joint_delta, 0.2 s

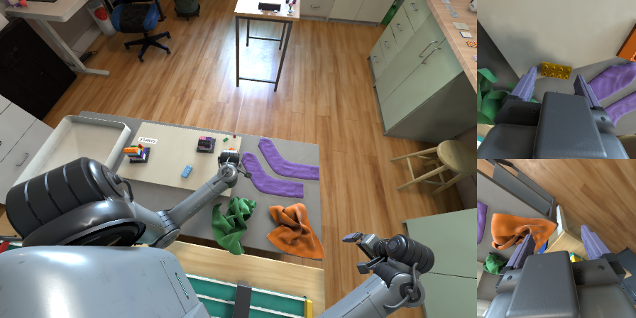R joints 20 -7 8 87 -31 -108 25, 530 -210 194, 0 0 -100, 0 -100 0, 94. L joints -7 -2 7 95 42 -88 56, 361 331 48, 0 0 -100, 97 26 0, 77. Torso joints 558. Base. Head 53 64. Camera 197 50 910, 26 35 -90, 80 -60 0

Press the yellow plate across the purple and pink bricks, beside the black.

L501496505495497506497500 B500500500
